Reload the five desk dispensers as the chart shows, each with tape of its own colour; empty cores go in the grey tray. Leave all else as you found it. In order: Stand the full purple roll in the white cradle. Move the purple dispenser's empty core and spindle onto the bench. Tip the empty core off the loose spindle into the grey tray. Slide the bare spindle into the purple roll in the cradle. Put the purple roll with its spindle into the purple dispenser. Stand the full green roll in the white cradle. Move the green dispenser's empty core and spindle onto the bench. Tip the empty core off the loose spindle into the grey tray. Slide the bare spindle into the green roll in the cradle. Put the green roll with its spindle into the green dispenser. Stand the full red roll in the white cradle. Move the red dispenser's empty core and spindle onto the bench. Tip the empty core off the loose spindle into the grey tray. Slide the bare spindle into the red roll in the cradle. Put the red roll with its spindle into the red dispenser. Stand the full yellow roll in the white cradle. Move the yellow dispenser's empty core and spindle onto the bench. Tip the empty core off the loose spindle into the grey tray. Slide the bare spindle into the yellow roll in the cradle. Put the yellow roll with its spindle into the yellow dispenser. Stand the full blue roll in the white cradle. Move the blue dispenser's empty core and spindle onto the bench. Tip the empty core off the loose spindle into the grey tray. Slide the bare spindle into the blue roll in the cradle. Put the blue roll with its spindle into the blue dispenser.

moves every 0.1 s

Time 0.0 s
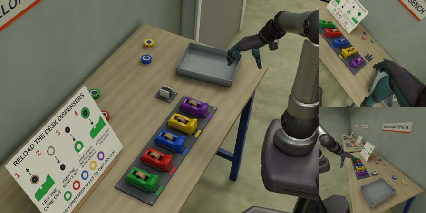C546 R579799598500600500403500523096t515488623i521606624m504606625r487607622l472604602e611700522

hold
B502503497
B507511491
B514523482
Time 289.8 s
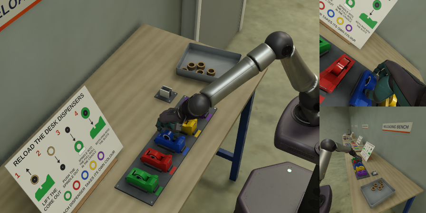C546 R504844547500600500414500550027t516518624i515575625m506545563r490543556l478541551e601759577

R502504500
hold
hold
R501499501t500511498
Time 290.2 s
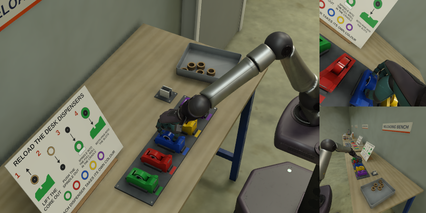C546 R504845547500600500414500550027t516518624i515575625m506545563r490543556l478541551e601759576

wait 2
Rt500506499i501494499
Rt501500500i500501500
Rt500498500i500502500
Rt500497500i500503500
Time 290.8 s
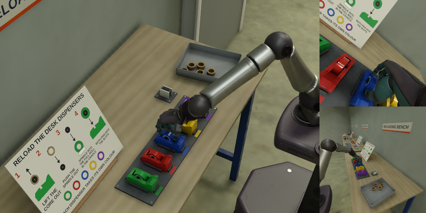C546 R504845548500600500414500550030t516516624i515577625m506545563r490543556l478541551e601759576

hold
Ri500502500m500499504r500499502l500499503
Rm500500506r500498506
Rm500500506r500499505l501498506
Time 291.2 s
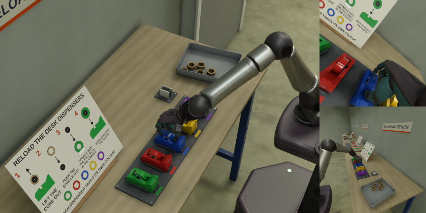C546 R504845548500600500414500550032t516514624i515579625m506544565r490542557l478541552e601759576

Rm500500506r500497504
Rm500499505r500498503l500500503
Rr500499503l500500502
Rr500501503
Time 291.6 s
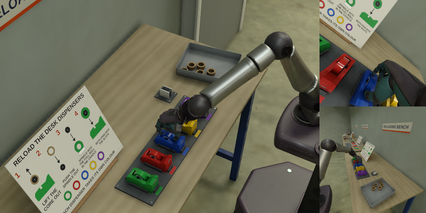C546 R504845548500600500414500550032t515514624i515579625m506543573r490539563l478540558e601759576

R502491500r500500502
R502476500r500500501
R507460497t499491500i500509500r500500501l500500501
R515449492m500500501
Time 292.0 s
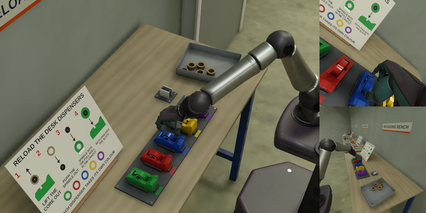C546 R505839547500600500414500550035t515513624i515581625m506543573r490540565l479539559e603757577

R523446488t500493500
R527450486
R524460488
R519472490
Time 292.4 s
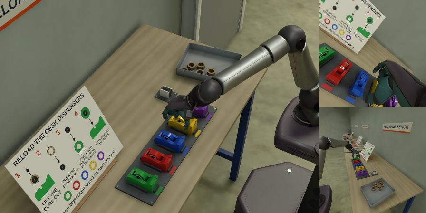C546 R512822543500600500414500550045t515506624i515588625m506543574r490540566l478539559e612752577

R512483494500500500500
hold
hold
hold
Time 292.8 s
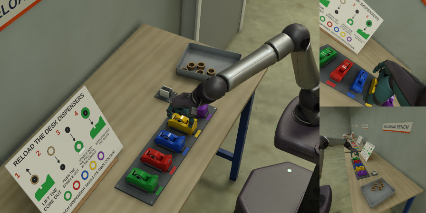C546 R515818541500600500414500550045t515506624i515588625m506543574r490540566l478539559e614751577

R501499501
hold
hold
hold
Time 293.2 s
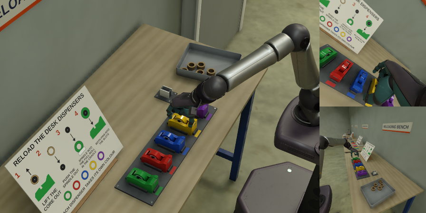C546 R515818541500600500414500550045t515506624i515588625m506543574r490540566l478539559e614751577

hold
hold
hold
hold
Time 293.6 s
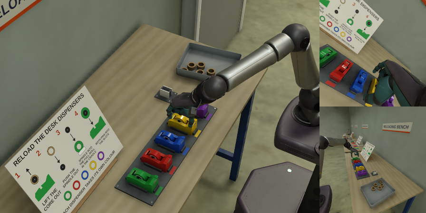C546 R515818541500600500414500550045t515506624i515588625m506543574r490540566l478539559e614751577

done
